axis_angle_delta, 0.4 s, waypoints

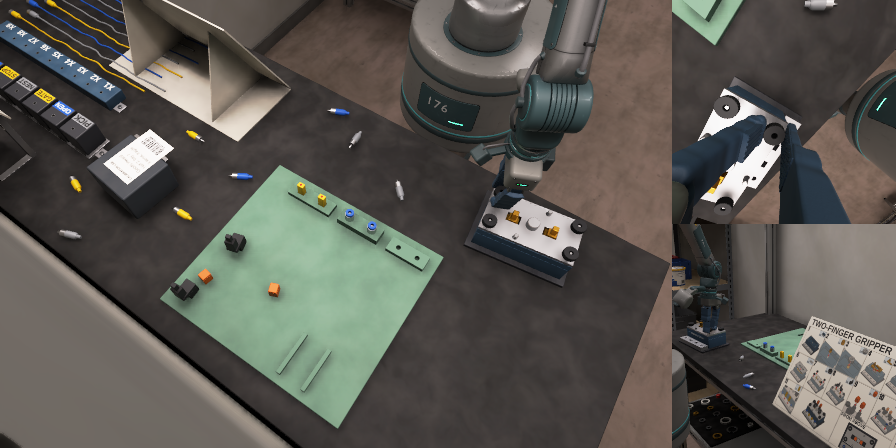R 386 196 92, -13 -3 -99, -93 -34 13, 23. Base. Camera 948 195 810, -41 -27 -87, -53 85 -1

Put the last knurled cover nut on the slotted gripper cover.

position: 0.0 0.0 -0.7; rotation: -0.86 0.40 -0.33 0.1; gripper: 0.0
